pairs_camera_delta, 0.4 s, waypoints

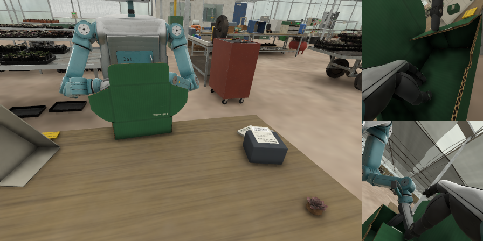R -196 -124 808, 78 49 38, 61 -72 -33, 96, tips 14 -11 123, 21 104 125, 4 107 125. L -132 16 875, -17 85 50, 26 -45 85, 29, tips 16 -27 123, 21 -71 125, 4 -70 124. Base. Camera 1287, 3 -87 -49

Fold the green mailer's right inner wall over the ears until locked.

R: position x=-3 y=+35 z=+19 rotation rx=+0.7 ry=+2.9 rz=-5.4 thumb thumb_x=+1 thumb_y=+0 thumb_z=+1 index index_x=+0 index_y=+1 index_z=-1 middle middle_x=+0 middle_y=-1 middle_z=+0 | L: position x=+0 y=+6 z=+7 rotation rx=+1.0 ry=+0.1 rz=+0.1 grip=+6 thumb thumb_x=-1 thumb_y=+4 thumb_z=+1 index index_x=+0 index_y=+0 index_z=+0 middle middle_x=+0 middle_y=-3 middle_z=+2 | base forward=+0 left=+0 turn_left=+0.0
